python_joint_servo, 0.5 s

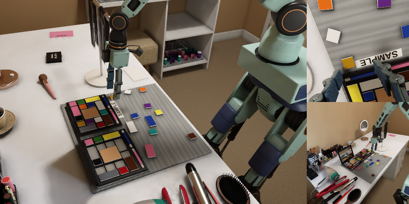R joints 34 52 7 90 -5 32 -25, 541 -265 67, 11 0 -99, 1 100 0, 65. Torso joints 367. Base. Camera 832 635 732, -37 -70 -61, -90 43 5
arm.servo_j([0.592, 0.904, 0.125, 1.575, -0.083, 0.567, -0.444])
arm.gripper.move(0.065)
torso.move(0.367)
base.move(0.000, 0.000, 0.000)

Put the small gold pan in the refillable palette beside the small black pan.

arm.servo_j([0.630, 0.925, 0.132, 1.554, -0.085, 0.561, -0.480])
